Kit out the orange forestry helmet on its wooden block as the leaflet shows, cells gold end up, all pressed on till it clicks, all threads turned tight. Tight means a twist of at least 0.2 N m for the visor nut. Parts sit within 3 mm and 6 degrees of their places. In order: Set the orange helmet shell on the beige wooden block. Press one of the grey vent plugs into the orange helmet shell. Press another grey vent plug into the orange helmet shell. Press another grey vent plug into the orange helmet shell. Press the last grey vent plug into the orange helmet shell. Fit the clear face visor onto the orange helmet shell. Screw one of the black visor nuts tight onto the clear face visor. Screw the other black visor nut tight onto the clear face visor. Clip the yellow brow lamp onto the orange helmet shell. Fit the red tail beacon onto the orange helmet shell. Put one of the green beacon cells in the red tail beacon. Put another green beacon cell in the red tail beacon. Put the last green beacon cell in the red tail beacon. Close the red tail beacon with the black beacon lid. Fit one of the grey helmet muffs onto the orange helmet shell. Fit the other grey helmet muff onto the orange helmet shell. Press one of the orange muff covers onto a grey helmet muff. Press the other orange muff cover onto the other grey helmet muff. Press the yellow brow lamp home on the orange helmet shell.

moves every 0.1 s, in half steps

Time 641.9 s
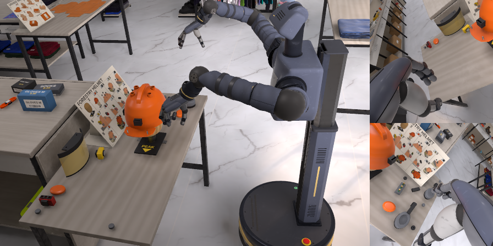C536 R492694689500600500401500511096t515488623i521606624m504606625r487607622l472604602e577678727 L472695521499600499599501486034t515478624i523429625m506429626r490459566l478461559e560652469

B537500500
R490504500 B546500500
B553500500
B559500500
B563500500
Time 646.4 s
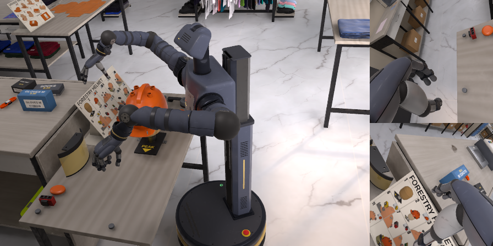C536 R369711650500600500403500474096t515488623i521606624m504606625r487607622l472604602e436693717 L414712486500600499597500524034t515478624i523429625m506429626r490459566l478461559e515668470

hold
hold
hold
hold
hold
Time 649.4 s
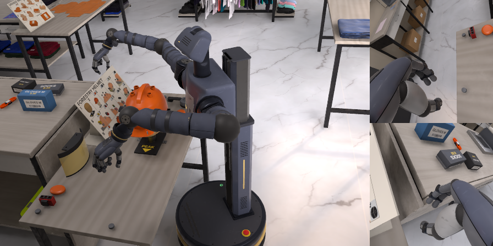C536 R358742733501600493411497455036t515521624i524573625m506573625r490540566l479539560e451708727 L414713486500600499597500524034t515478624i523429625m506429626r490459566l478461559e515669470

R545598572506494505500t500499500
R546602567506494505500
R543604562506494505500
R536608554505498504500
R528602542503500502500 L500500500
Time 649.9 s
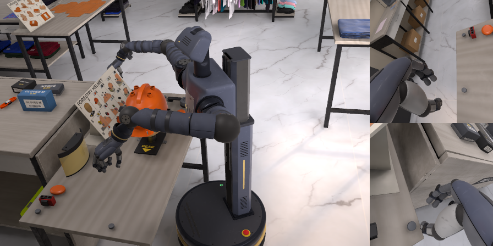C536 R369770750497600497413496451037t515521624i524573625m506573625r490540566l479539560e459711730 L414713486500600499597500524034t515478624i523429625m506429626r490459566l478461559e515669470

R516584525
R505556509
R502526501
hold
hold
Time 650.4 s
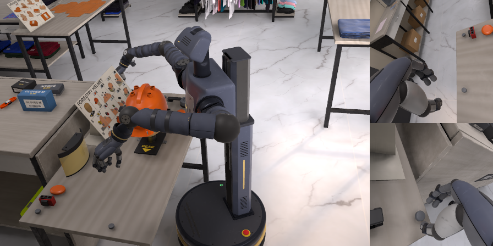C536 R370781752497600498413496451037t515521624i524573625m506573625r490540566l479539560e456713729 L414713486500600499597500524034t515478624i523429625m506429626r490459566l478461559e515669470

hold
R498516499
R500534497503500500500
R500540497
R498534499
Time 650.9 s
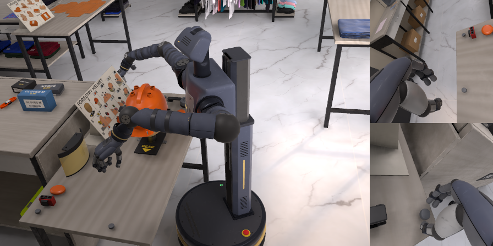C536 R370787752497600499413497451037t515521624i524573625m506573625r490540566l479539560e454713728 L414713486500600499597500524034t515478624i523429625m506429626r490459566l478461559e515669470

R500522500
hold
hold
Rt500504500i500496500m500496500
Rt500505500m500495500
Rt500505500i500496500m500495500
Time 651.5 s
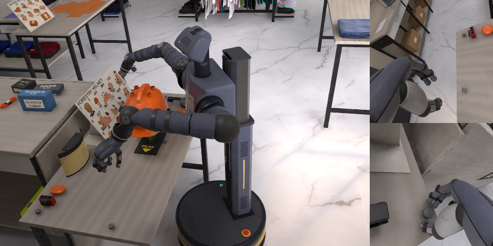C536 R370789752497600499413497451034t515522624i524571625m506571625r490540566l479539560e453714728 L414713486500600499597500524034t515478624i523429625m506429626r490459566l478461559e515669470

Rt500504500i500495500m500495500
Rt500504500m500495500
Rt500504500i500495500m500495500
Rt500504500i500495500m500495500
Rt500504500i500495500m500495500
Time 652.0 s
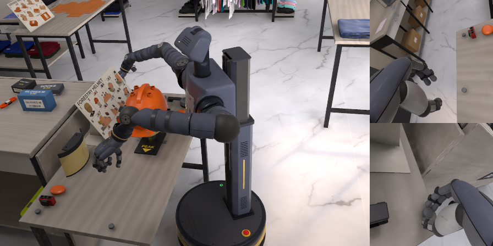C536 R370789752497600499413497451019t515529624i524564625m506563626r490540566l479539560e453714728 L414713486500600499597500524034t515478624i523429625m506429626r490459566l478461559e515669470

Rt500499500i500495500m500499500
Rt500504499i500499500m500498499
Rt501512496i499496498m500495497r500500498l500501498
Rt502520494i499493497m500491496r500500497l501500497
Rt501516495i499493497m500493497r500500497l501501497
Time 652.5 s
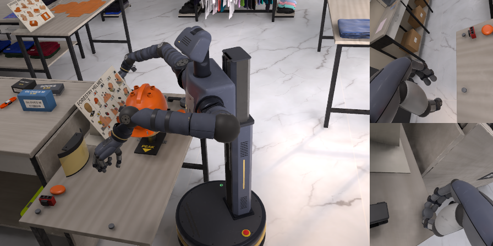C536 R370789752497600499413497451015t516531624i524562625m506561625r490540564l479539558e453714728 L414713486500600499597500524034t515478624i523429625m506429626r490459566l478461559e515669470

Rt501514496i499493498r500500497l501501497
Rr500500497
Rr500500497l500500498
Rr500500497l500500498
R501496498
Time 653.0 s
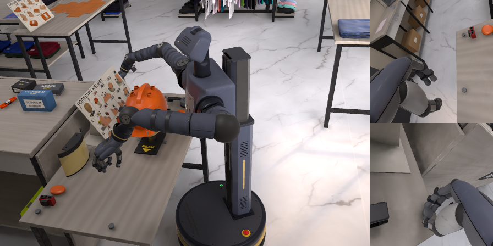C536 R370789752497600499413497451015t516531624i524561625m506561625r490540560l479540554e453714728 L414713486500600499597500524034t515478624i523429625m506429626r490459566l478461559e515669470

R505476497500498500500r500501497l500501498
R513452493500496500500
R539432477498492499500
R563418463500486500500r500501499l500501498e600492526 Le500498500
R576412456500482500500t501515496
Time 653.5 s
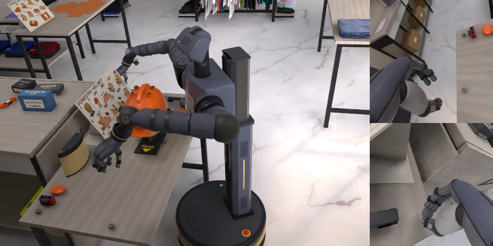C536 R378775747497600499416497446015t516531624i524561625m506561625r490541557l478541552e468711732 L413713486500600499597500524034t515478624i523429625m506429626r490459566l478461559e515669470

R579414453500478500500t501517495i498492498m500492497
R577416449500476500500t501519494i498491497m499491496r499501499
R572416442500474500500t501520493i498490497m499490496
R566418430498470499500i498490496r499501499
R561422421498470499500
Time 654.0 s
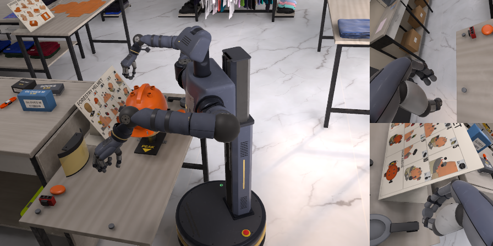C536 R398752732496600500431497428014t515532624i524561625m506561625r490542556l478542550e490710733 L414713486500600499597500524034t515478624i523429625m506429626r490459566l478461559e515669470

R553430412501468498500
R546434404501466498500e514504498
R537438396500466497500
R530444391500466497500
R524448386500466497500
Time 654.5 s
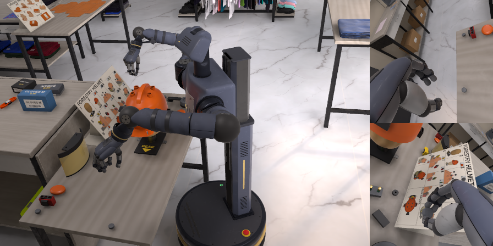C536 R409736709496600501452499412014t515532624i523561625m505561625r489543556l478542550e493710733 L414713486500600499597500524034t515478624i523429625m506429626r490459566l478461559e515669471

R521450384497466498500
R518452384497464498500
R517452383500464497500
R514452383500466497500
R513452385498468496500
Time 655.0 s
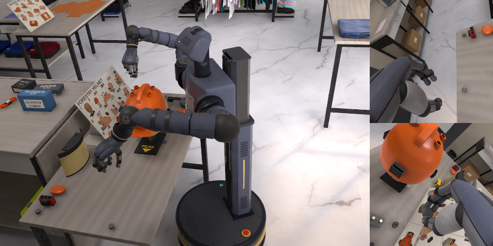C536 R414722678497600501483501402014t515532624i523561625m505561625r489543556l478542550e476709733 L414713486500600499597500524034t515478624i523429625m506429626r490459566l478461559e515669471

R513450385497470498500
R513450385498470499500
R510452385498470499500e378480454
R507452385500472497500e377472443
R507454385498476499500
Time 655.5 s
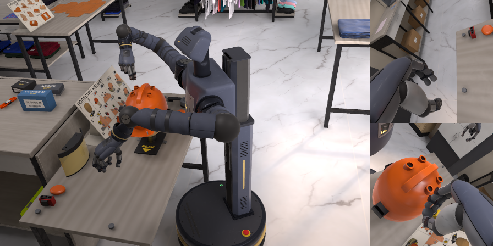C536 R417708643499600500514500401014t515532624i523561625m505561625r489543556l478542550e443704723 L414713486500600498597500524034t515478624i523429625m506429626r490459566l478461559e515669471

R507460383498478499500
R507476383498480499500
R506496390498482499500
R505522427498488499500e459494455
R502540468497494500500
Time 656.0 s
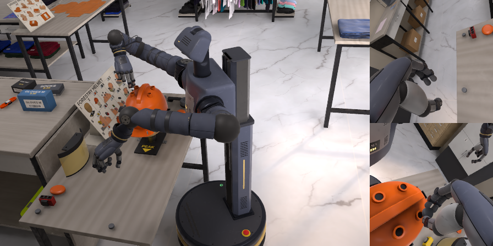C536 R419704615501600500531500405014t515532624i523561625m505561625r489543556l478542550e420698702 L414714485500600499597500524034t515478624i523429625m506429626r490459566l478461559e515669470

R501532496
Rt500516495i499492498m500492497r500501500
R500502503500500500500t500513496i499493498m500493497
hold
Rt500514496
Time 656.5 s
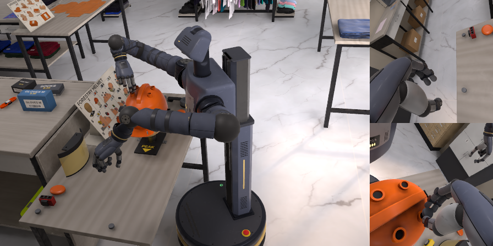C536 R419708614500600499532499405015t515532624i524562625m505561625r490543556l478542550e420700703 L414713486500600499597500524034t515478624i523429625m506429626r490459566l478461559e515669470

R499502502t500515495i499492497
R498504503500500497500
R498502503
R499502502
R500506500
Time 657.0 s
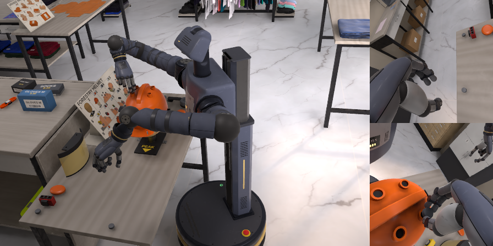C536 R418709614501600499532499405014t515531624i524561625m506561625r490543556l478542550e420700704 L414713486500600499597500524034t515478624i523429625m506429626r490459566l478461559e515669470

R500512500
R500510500
R500508500501500498500t502517495m500492497
R498508499501500496500t502519493i498491497m500491496
R497510500502500494500t502522492i498490497m500490495
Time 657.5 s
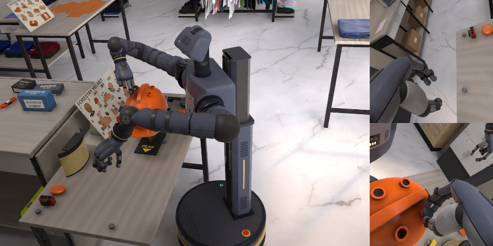C536 R418711614503600499531499405014t514531624i524561625m506561625r490543556l478542550e420701704 L414713486500600499597500524034t515478624i523429625m506429626r490459566l478461559e515669470

R497512500t503523492m500489495
R498514499502500497500
R498516499502500494500i498489496
R497518500505500491500
R496518499506498487500
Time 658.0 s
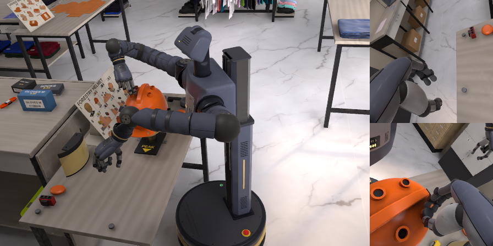C536 R418712614508600501531499405014t515531624i524560625m506560624r490543556l478542550e419702703 L414713486500600499597500524034t515478624i523429625m506429626r490459566l478461559e515669470

R496516499506498487500
R499514502502500501500m500491498
R503514502496500517500
R506514505494500523500
R505514504495500519500
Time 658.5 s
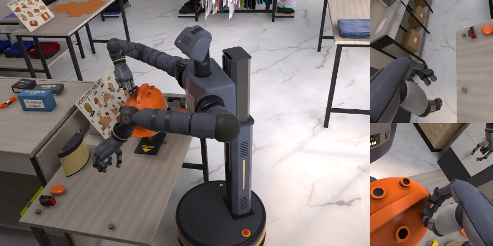C536 R418712614502600499532498405014t515531624i524560624m506560624r490543556l478542550e420702704 L414713486500600499597500524034t515478624i523429625m506429626r490459566l478461559e515669470

R502516501500500503500
R497518500506500487500
R496512499i498491497m500490496
R497504500
R502500501502500501500
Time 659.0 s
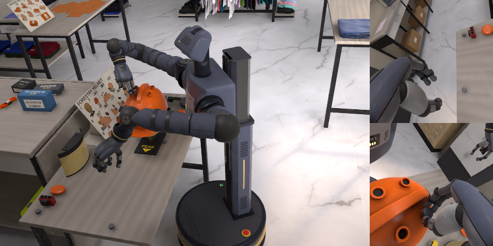C536 R418712614504600500531498405014t516531624i524560625m506560624r490543556l478542550e420702704 L414713486500600499597500524034t515478624i523429625m506429626r490459566l478461559e515669470

R503498502501500506500e505492504
Re505492504
R502498501t501516495i498493498m499493497
hold
hold
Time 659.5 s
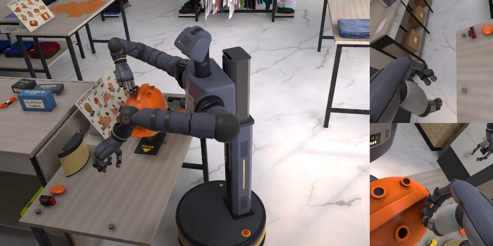C536 R418712615502600500532499405014t516531624i524561625m506560625r490543556l478542550e421701704 L414713486500600499597500524034t515478624i523429625m506429626r490459566l478461559e515669471

hold
Rt500512496i499494498m500494498
Rt500504499i500498499m500498499
Rt500499500i500501500m500501500
Rt500498500i500502500m500502500
Rt500497500i500503500m500503500
Rt500496500i500504500m500504500
Rt500494500i500507500m500508500r500498503l500498504
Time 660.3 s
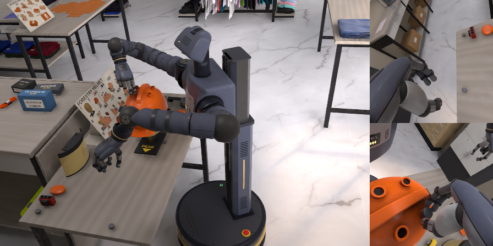C536 R418711615502600500531499405022t516527624i524565625m506563625r490543556l478542550e420701704 L414713486500600499597500524034t515478624i523429625m506429626r490459566l478461559e515669470

Rt500496500r500499503l500499503
Rm501505500r500498506l501498506
Rr500499503l501499503
R500498500r500500502l500500502
R500482500r500500502l500500502
